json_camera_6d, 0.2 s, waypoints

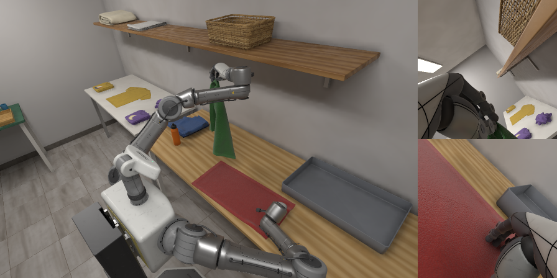R 368 430 1255, 11 79 60, 47 -57 67, 95, tips 10 -5 134, 25 106 135, 7 107 135, -11 101 131. L 42 -316 1210, -31 31 90, 49 86 -13, 0, tips 19 -50 132, 27 -61 136, 6 -61 135, -11 -54 132. Base. Camera 1131, -9 -81 -58
{"right": {"position": [0.368, 0.430, 1.255], "rotation": [-0.877, -0.209, 0.432, 0.468, -0.571, 0.674], "gripper": 0.095, "thumb": [0.010, -0.005, 0.134], "index": [0.025, 0.106, 0.135], "middle": [0.007, 0.107, 0.135], "ring": [-0.011, 0.101, 0.131]}, "left": {"position": [0.042, -0.316, 1.210], "rotation": [0.813, -0.401, 0.423, 0.491, 0.862, -0.127], "gripper": 0.000, "thumb": [0.019, -0.050, 0.132], "index": [0.027, -0.061, 0.136], "middle": [0.006, -0.061, 0.135], "ring": [-0.011, -0.054, 0.132]}, "base": [0.000, 0.000, 0.000]}

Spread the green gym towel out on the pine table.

{"right": {"position": [0.393, 0.448, 1.231], "rotation": [-0.877, -0.208, 0.433, 0.468, -0.573, 0.673], "gripper": 0.095, "thumb": [0.010, -0.005, 0.134], "index": [0.025, 0.106, 0.135], "middle": [0.007, 0.107, 0.136], "ring": [-0.011, 0.101, 0.131]}, "left": {"position": [0.043, -0.316, 1.210], "rotation": [0.813, -0.401, 0.423, 0.491, 0.862, -0.126], "gripper": 0.000, "thumb": [0.021, -0.074, 0.119], "index": [0.022, -0.042, 0.128], "middle": [0.006, -0.051, 0.130], "ring": [-0.011, -0.054, 0.132]}, "base": [0.000, 0.000, 0.000]}
